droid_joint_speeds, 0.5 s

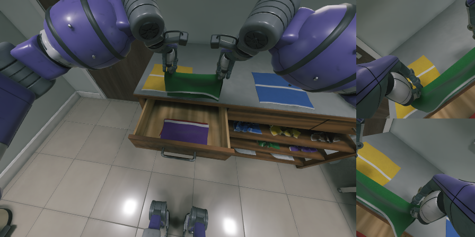R joints 108 38 -69 111 50 -91 64, 562 -92 951, 1 0 -100, 100 2 1, 0, tips 17 48 121, 23 61 126, 3 56 124, -13 53 122. L joints 109 39 -70 110 52 -86 60, 568 93 952, 1 0 -100, -100 10 -1, 0, tips 17 -49 121, 25 -58 126, 4 -55 123, -13 -53 122. Torso joints 358. Base. Head 8 56. Camera 178 10 1225, 55 8 -83, 14 -99 0

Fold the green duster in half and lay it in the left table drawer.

[-0.09, 0.07, 0.00, 0.37, -0.05, -0.16, 0.23, 1.00, 0.000, 0.000, 0.000, 0.000, 0.000, 0.000, 0.000, 0.000, 0.000, 0.000, 0.000, 0.000, -0.11, 0.15, 0.02, 0.43, -0.05, -0.13, 0.22, 1.00, 0.000, 0.000, 0.000, 0.000, 0.000, 0.000, 0.000, 0.000, 0.000, 0.000, 0.000, 0.000, 0.000, 0.000, 0.000, 0.000, 0.00, 0.00]
